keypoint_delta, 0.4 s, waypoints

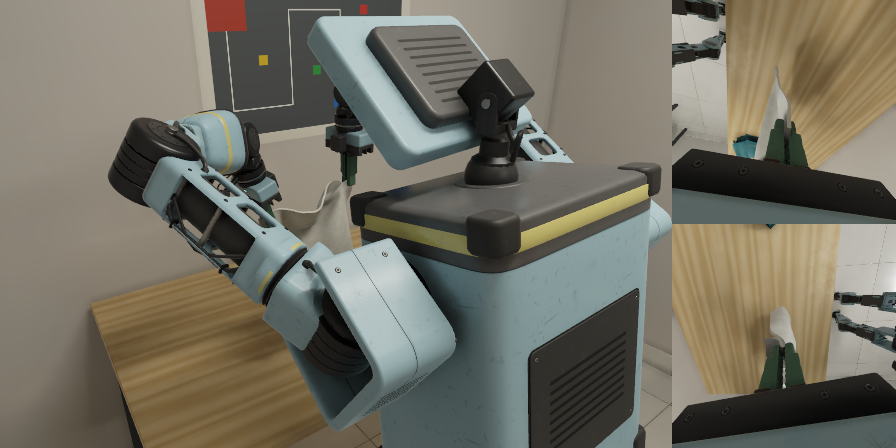R 25 344 1096, -1 100 4, 69 3 -72, 6. L -151 409 981, 22 95 23, -63 -4 77, 3. Base. Camera 779, -1 39 92, 100 2 0

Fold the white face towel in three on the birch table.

R497524508502500501504499490 L500475512472511463465510469 B500500500
